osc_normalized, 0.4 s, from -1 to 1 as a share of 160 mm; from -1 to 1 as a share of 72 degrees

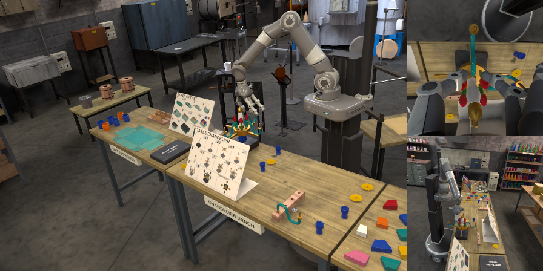R 368 -368 1109, -5 7 -100, -19 98 8, 25, tips 0 -25 175, 30 120 162, 0 23 178, -30 116 165. Base. Camera 1508 1206 1958, -40 -79 -46, -85 51 -14

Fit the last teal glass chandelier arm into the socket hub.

[0.087, 0.353, 0.341, -0.009, 0.000, -0.094, 0.65, 0.000, -0.005, 0.007, 0.000, 0.010, -0.011, 0.000, 0.009, 0.000, 0.000, 0.000, 0.002, 0.000, 0.000, 0.000]
